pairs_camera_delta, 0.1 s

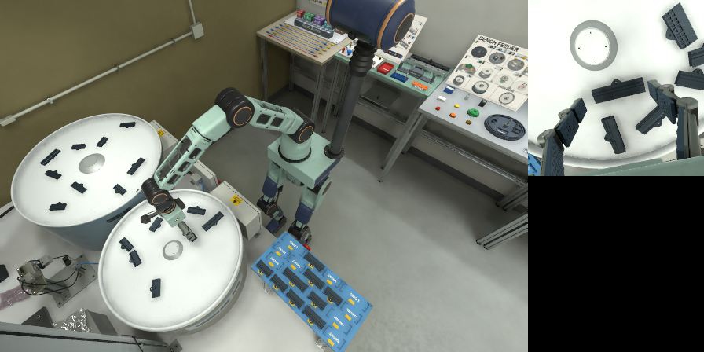R -323 206 1025, 4 57 82, -69 -58 43, 103. Base. Camera 1011, -3 -57 -82

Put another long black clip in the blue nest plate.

position x=-2 y=+0 z=+1 rotation rx=+0.0 ry=-0.2 rz=+0.2
